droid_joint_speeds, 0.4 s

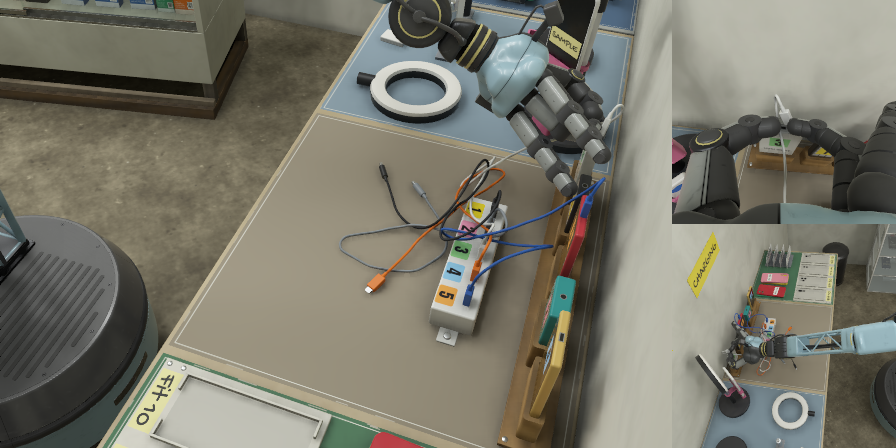R joints -35 69 -38 72 13 -16 111, 1110 189 148, 92 -4 -39, 0 -99 11, 7, tips 0 -16 158, 30 125 157, 0 14 160, -30 125 157. Torso joints 522. Camera 1022 -598 721, -23 64 -73, 94 33 -1

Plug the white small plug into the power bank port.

[-0.27, 0.24, -0.53, -0.14, 0.42, 0.41, -0.02, 0.89, 0.000, -0.012, 0.000, 0.000, 0.000, 0.000, 0.000, 0.013, 0.000, 0.000, 0.000, 0.000, 0.000]
